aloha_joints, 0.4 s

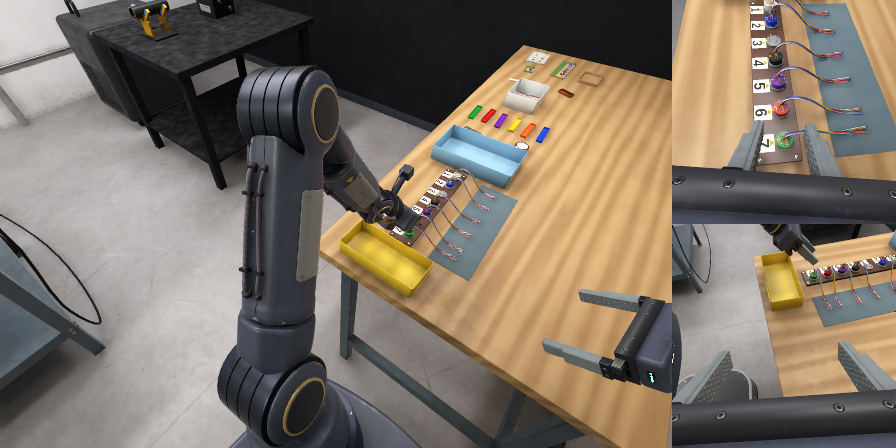R joints 3 19 8 109 36 50 74, 435 -49 233, 8 77 -63, 100 -7 3, 110. L joints 8 31 -13 112 142 12 11, 560 316 92, 70 -5 -71, -7 -100 0, 41. Torso joints 496. Camera 29 55 707, 47 46 -75, 70 -72 0
[0.145, 0.534, -0.227, 1.957, 2.487, 0.209, 0.192, 0.37, 0.048, 0.334, 0.143, 1.903, 0.637, 0.876, 1.289, 1.00, 0.496]

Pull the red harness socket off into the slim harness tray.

[0.207, 0.601, -0.151, 1.864, 2.432, 0.149, 0.224, 0.37, 0.048, 0.335, 0.143, 1.902, 0.637, 0.877, 1.290, 1.00, 0.496]
